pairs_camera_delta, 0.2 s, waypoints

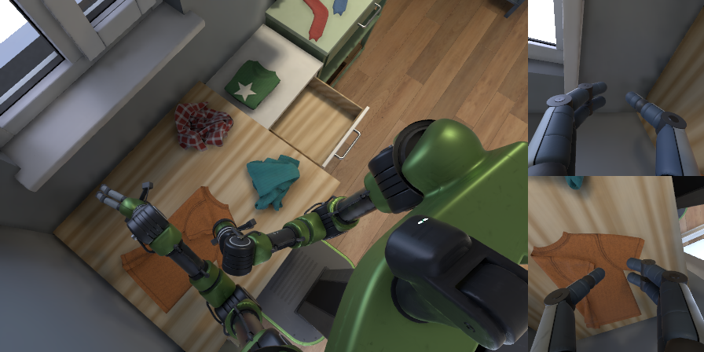R -104 195 995, -3 30 95, 52 82 -24, 30, tips 0 -24 145, 12 23 147, -12 23 147. L -445 49 937, -84 -38 39, 30 27 92, 27, tips 0 22 145, 12 -21 147, -12 -22 147. Base. Camera 1918, 3 -28 -96

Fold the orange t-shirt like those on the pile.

R: position x=+0 y=+0 z=+0 rotation rx=+0.2 ry=-0.2 rz=+0.6 grip=-1 thumb thumb_x=+0 thumb_y=+0 thumb_z=+0 index index_x=+0 index_y=+1 index_z=+0 middle middle_x=+0 middle_y=+0 middle_z=+0 | L: position x=+1 y=-4 z=+1 rotation rx=-2.0 ry=-0.8 rz=+3.3 grip=+1 thumb thumb_x=+0 thumb_y=+1 thumb_z=+0 index index_x=+0 index_y=+0 index_z=+0 middle middle_x=+0 middle_y=+0 middle_z=+0 | base forward=+0 left=+0 turn_left=+0.0
